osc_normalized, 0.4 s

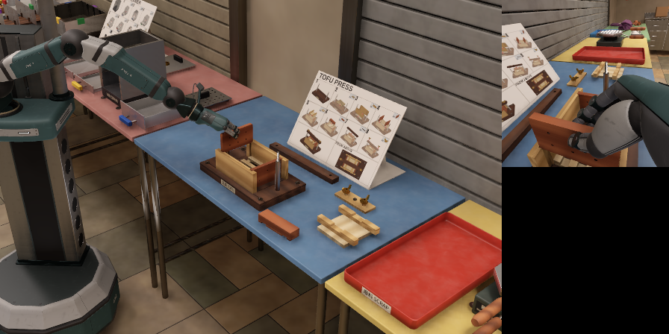R 105 815 982, -45 55 -70, 74 67 4, 6, tips 16 34 125, 22 55 126, 4 55 125. Base. Camera 2004 973 1965, -86 -5 -51, -5 100 -1

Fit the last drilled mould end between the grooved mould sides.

[-0.001, -0.006, -0.045, 0.000, 0.000, 0.000, 1.00, 0.000, 0.000, 0.000, 0.000, 0.000, 0.000, 0.000, 0.000, 0.000, 0.000, 0.000, 0.000]
